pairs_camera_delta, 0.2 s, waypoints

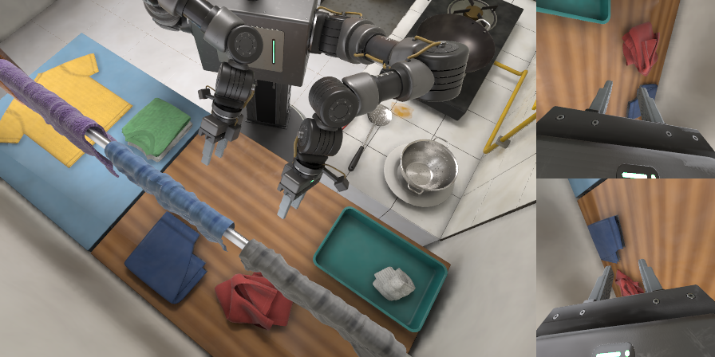R -143 -59 830, -33 74 58, 48 -40 78, 45. L 52 72 783, -26 75 61, -62 36 -70, 45. Base. Camera 1751, -1 -38 -93

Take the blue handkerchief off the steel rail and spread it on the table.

R: position x=+0 y=+0 z=+0 | L: position x=-22 y=-8 z=-2 rotation rx=+1.2 ry=-6.9 rz=-1.5 | base forward=+0 left=+0 turn_left=+0.0
